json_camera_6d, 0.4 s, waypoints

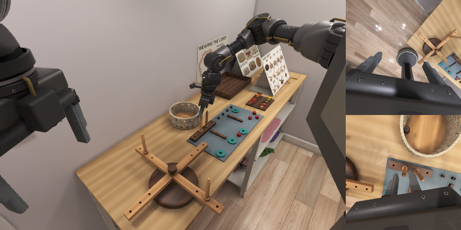R 154 -14 1026, -14 77 62, 30 -57 77, 27. L -167 68 266, 5 81 58, 28 -57 78, 110. Camera 1552, -5 -81 -58
{"right": {"position": [0.154, -0.014, 1.026], "rotation": [-0.943, -0.296, 0.152, 0.301, -0.565, 0.768], "gripper": 0.027}, "left": {"position": [-0.167, 0.068, 0.266], "rotation": [-0.960, -0.118, 0.254, 0.275, -0.568, 0.776], "gripper": 0.110}}

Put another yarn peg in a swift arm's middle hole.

{"right": {"position": [0.157, 0.021, 1.050], "rotation": [-0.943, -0.297, 0.151, 0.301, -0.566, 0.768], "gripper": 0.027}, "left": {"position": [-0.168, 0.068, 0.266], "rotation": [-0.960, -0.118, 0.255, 0.276, -0.568, 0.775], "gripper": 0.110}}
